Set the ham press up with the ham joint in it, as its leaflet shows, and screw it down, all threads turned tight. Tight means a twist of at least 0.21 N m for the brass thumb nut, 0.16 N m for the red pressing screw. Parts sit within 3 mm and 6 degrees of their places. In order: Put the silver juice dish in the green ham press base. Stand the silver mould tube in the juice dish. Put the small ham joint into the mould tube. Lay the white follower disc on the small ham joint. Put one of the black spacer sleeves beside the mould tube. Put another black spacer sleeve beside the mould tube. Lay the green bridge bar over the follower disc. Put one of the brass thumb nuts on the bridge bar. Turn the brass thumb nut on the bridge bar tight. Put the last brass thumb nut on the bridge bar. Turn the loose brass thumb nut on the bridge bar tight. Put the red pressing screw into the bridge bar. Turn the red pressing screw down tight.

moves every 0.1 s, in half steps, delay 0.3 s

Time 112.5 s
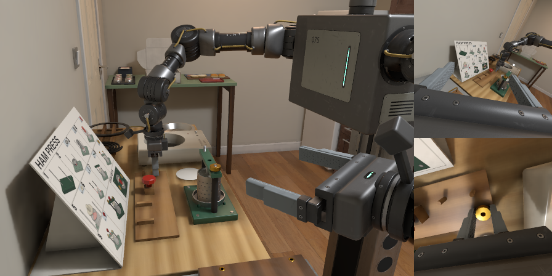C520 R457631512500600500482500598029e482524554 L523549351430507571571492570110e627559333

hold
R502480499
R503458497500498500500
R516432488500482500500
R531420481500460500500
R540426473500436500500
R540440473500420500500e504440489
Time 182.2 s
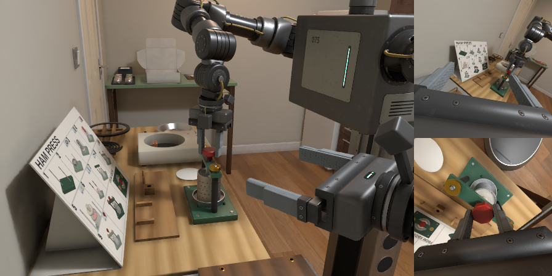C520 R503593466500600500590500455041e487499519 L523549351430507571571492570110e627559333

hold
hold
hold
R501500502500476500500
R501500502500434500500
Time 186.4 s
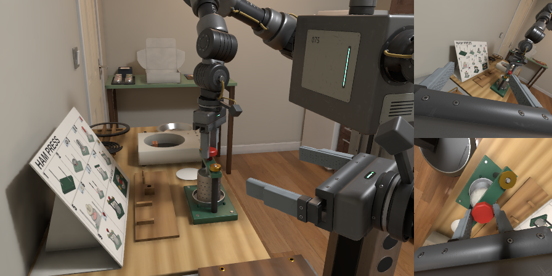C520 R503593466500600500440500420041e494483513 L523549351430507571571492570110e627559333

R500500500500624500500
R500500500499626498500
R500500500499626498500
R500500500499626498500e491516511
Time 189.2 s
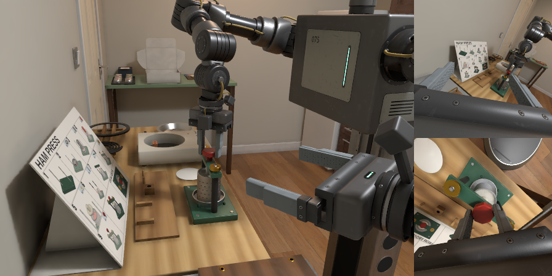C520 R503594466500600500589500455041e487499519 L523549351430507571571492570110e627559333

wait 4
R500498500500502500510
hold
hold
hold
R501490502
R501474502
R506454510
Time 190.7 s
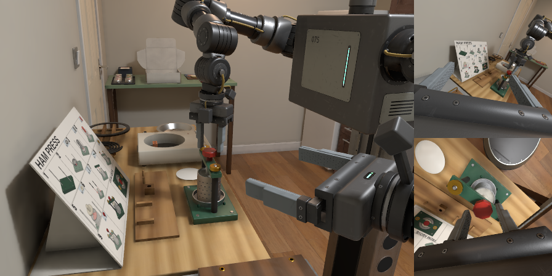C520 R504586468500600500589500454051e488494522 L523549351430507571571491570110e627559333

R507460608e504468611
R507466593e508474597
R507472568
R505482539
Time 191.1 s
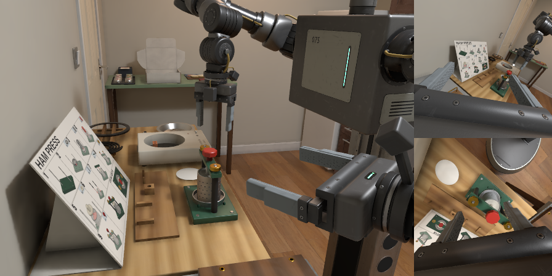C520 R506576486499600499589501454080e488485540 L523549351430507571571492570110e627559333

R502492517
hold
hold
R500500500
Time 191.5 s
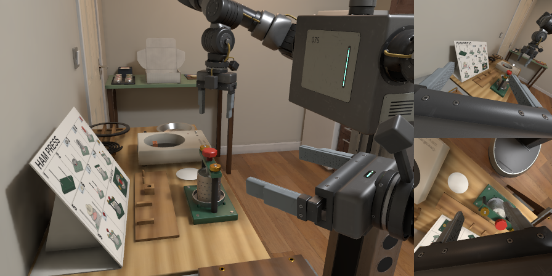C520 R507572495499600499589500454080e490482550 L523549351430507571571492570110e627559333

hold
hold
hold
hold
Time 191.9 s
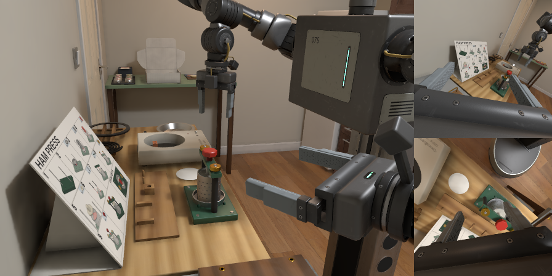C520 R507572495499600500589500454080e490482550 L523549351430507571571492570110e627559333

hold
hold
hold
hold
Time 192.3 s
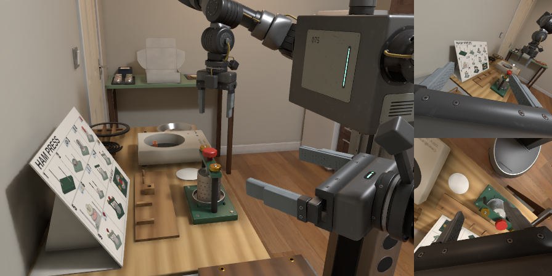C520 R507572495499600500589500454080e490482550 L523549351430507571571492570110e627559333

hold
hold
hold
hold
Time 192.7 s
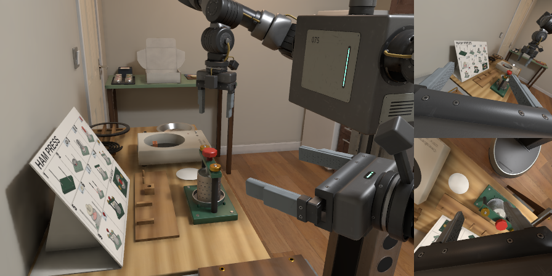C520 R507572495499600500589500454080e490482550 L523549351430507571571492570110e627559333

done
